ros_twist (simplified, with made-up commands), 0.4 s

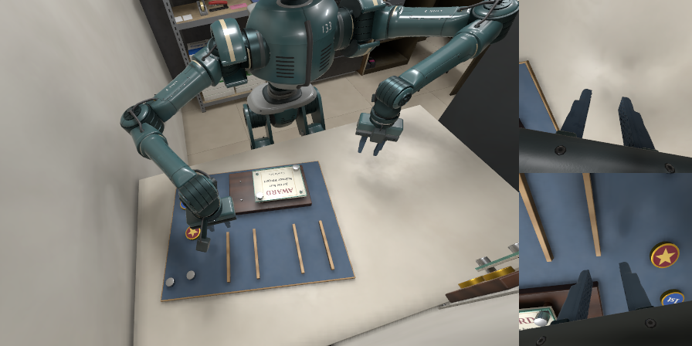R 458 -375 85, -11 1 -99, -7 -100 0, 35. L 370 127 106, 0 -1 -100, 59 81 0, 35. Base. Camera 757 -296 685, -58 10 -81, 28 96 -8

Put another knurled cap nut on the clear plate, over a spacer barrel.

right_twist: {linear: {x: 0.042, y: -0.083, z: -0.009}, angular: {x: 0.01, y: 0.06, z: 0.72}}
right_gripper: {position: 0.035}
left_twist: {linear: {x: 0.000, y: 0.000, z: 0.000}, angular: {x: 0.00, y: 0.00, z: 0.00}}
left_gripper: {position: 0.035}
cmd_vel: {linear: {x: 0.000, y: 0.000}, angular: {z: 0.000}}
